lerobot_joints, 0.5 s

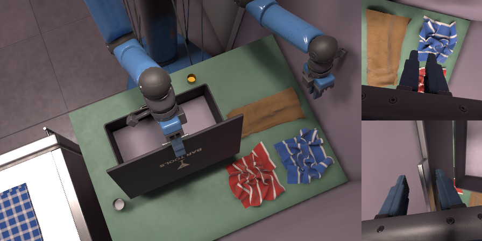R joints -8 8 130 -5 -101 -85, 537 -165 403, 60 1 -80, -80 -2 -60, 44. L joints 14 6 110 -2 -95 -102, 521 335 267, 34 13 -93, 94 2 34, 14. Torso joints 842. Base. Camera 674 -210 1339, -21 8 -97, 37 93 0
{"right_j1.pos": -8.5, "right_j2.pos": 7.8, "right_j3.pos": 129.9, "right_j4.pos": -4.5, "right_j5.pos": -101.3, "right_j6.pos": -85.2, "right_grip.pos": 47, "left_j1.pos": 14.0, "left_j2.pos": 6.1, "left_j3.pos": 109.9, "left_j4.pos": -2.4, "left_j5.pos": -95.0, "left_j6.pos": -102.2, "left_grip.pos": 15, "t1.pos": 842.0, "forward.pos": 0.0, "left.pos": 0.0, "turn_left.pos": 0.0}

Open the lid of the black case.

{"right_j1.pos": -7.2, "right_j2.pos": 18.3, "right_j3.pos": 118.1, "right_j4.pos": -3.3, "right_j5.pos": -103.9, "right_j6.pos": -85.8, "right_grip.pos": 47, "left_j1.pos": 14.0, "left_j2.pos": 6.1, "left_j3.pos": 109.9, "left_j4.pos": -2.4, "left_j5.pos": -95.0, "left_j6.pos": -102.2, "left_grip.pos": 15, "t1.pos": 842.0, "forward.pos": -0.1, "left.pos": 0.0, "turn_left.pos": 0.0}
